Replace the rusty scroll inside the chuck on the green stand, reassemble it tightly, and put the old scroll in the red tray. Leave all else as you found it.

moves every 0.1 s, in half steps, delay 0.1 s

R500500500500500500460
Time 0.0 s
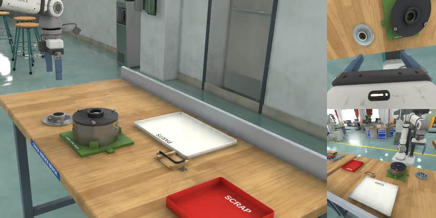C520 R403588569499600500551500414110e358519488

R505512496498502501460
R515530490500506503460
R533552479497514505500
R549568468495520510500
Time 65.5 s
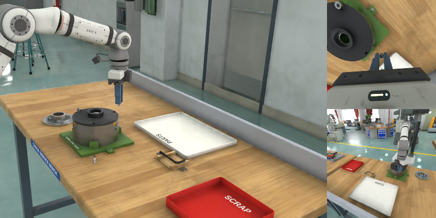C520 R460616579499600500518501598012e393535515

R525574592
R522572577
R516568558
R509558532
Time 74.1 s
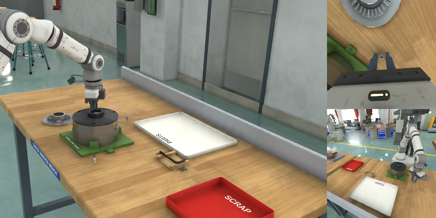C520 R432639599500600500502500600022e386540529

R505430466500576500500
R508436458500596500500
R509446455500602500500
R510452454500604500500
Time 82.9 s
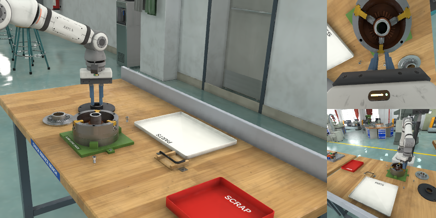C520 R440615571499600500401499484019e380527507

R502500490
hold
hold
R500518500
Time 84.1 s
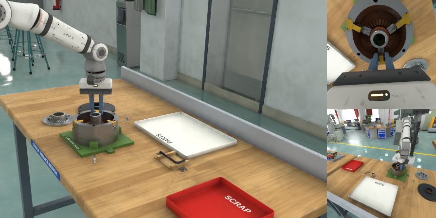C520 R440623567499600500400499492019e381527506

R500500500
hold
hold
hold
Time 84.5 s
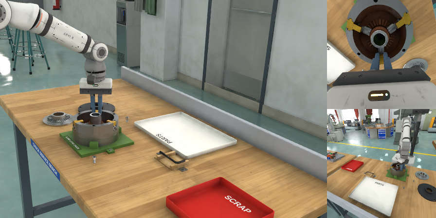C520 R440623567499600500400499492011e381527506

R500482500
R501464502
R505444512502500499500
R514442531503500500500
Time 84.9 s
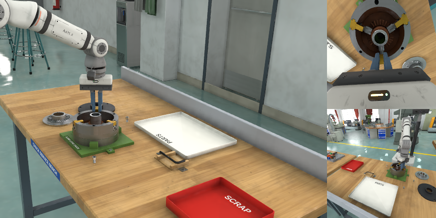C520 R441618567499600500400499492011e380526506

R530468567506500500500
R543506598510500502500
R549538611511500501500
R548552607513500499500
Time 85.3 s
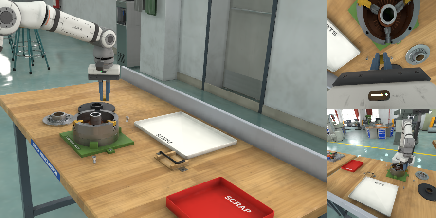C520 R447614583498600505400499492011e385530512

R546564604513500499500
R544572599513500499500
R541574592510500499500
R536570580510500499500
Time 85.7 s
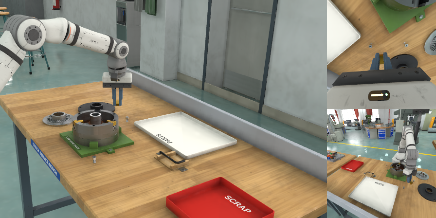C520 R456627604498599512400499492011e396544527

R523566554
R511558525504500499500
R502540506
R500526500
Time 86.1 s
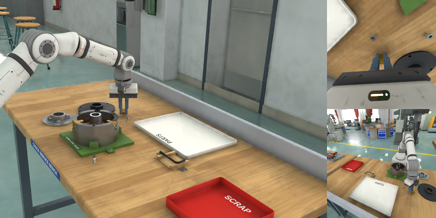C520 R460640613498599516400500492011e403555536

R502512499
hold
hold
R500506497500500500510
R500506497500500500508
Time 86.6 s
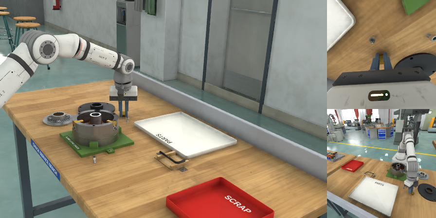C520 R460642613499599517400500492011e403556536

hold
hold
R499490498
R499468498
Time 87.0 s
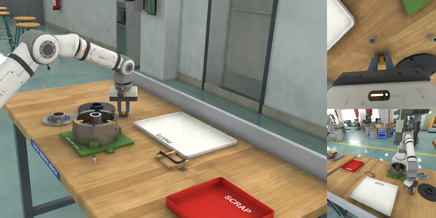C520 R460643613499599517400500492019e403556536

R493444483497500500508
R480432453494500500500
R470428426493500501500
R461432407492500499500
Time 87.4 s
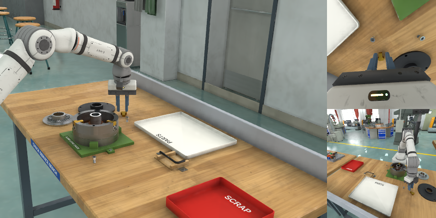C520 R459633609499599515400500492026e400550532

R459438398489500499500
R457440397489500499500
R457448394490500501500
R454460389490500501500
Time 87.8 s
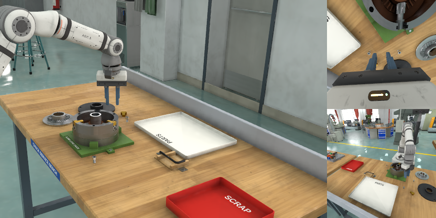C520 R451620589500600509400500492027e390535518

R456480395489500499500
R463508410489500499500
R476536439
R488556471496500501500
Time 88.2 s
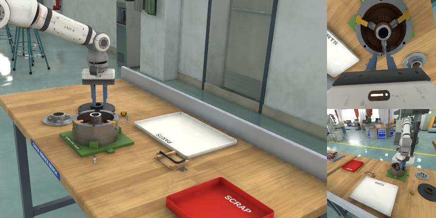C520 R442615568500600502400500492027e380526505

R496558493
R500550500
R501528502500500500473
R500512500
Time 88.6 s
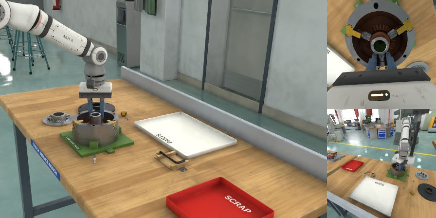C520 R441627564500600500400500492027e381527505

hold
hold
hold
hold
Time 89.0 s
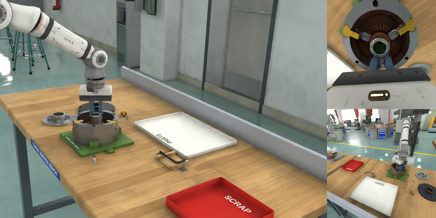C520 R441628564500600500400500492017e381527506

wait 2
R500482500
R500466500
R500456500
R500454500
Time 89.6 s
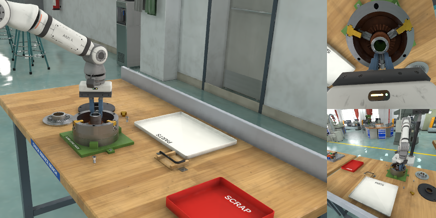C520 R441624564500600500400500492017e380526505

R501444504
R502438511
R511460549503500500500
R520490589506500500500
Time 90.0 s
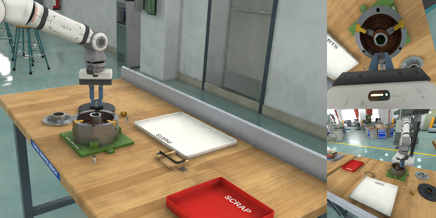C520 R441612566500600501400500492017e378525503

R524524609506500500500
R524544604507500499500
R520568589507500499500
R518586578506500500500
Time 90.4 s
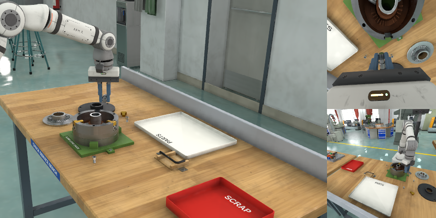C520 R446618587500600504400500492017e386532516

R514590562506500500500
R511582546
R505566524
R502552509
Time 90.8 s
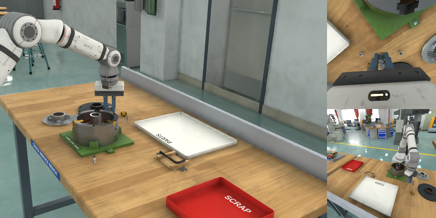C520 R448636599499600507400500492017e393542527

R500534500
R500522500
R500510500
hold
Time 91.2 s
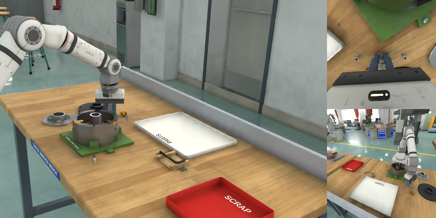C520 R448642599499600507400500492017e395545530

hold
R500504500500500500510
R500504500500500500507
hold
hold
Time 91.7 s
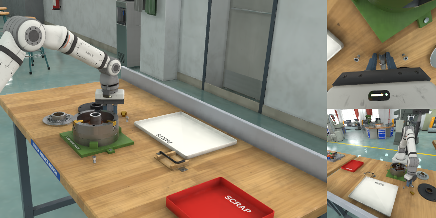C520 R448643600499600507400500492027e395545530

R499488498
R499470498500498500500
R497446487500486500495
R489428470499464498500
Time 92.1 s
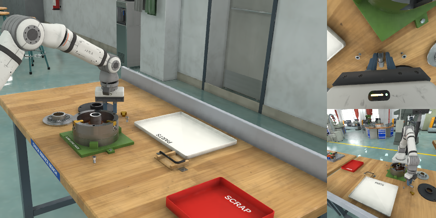C520 R448639599499600507400500491020e395544529

R481418448499440498500
R475416429497420500500
R471426419496410498500
R472440416496406498500
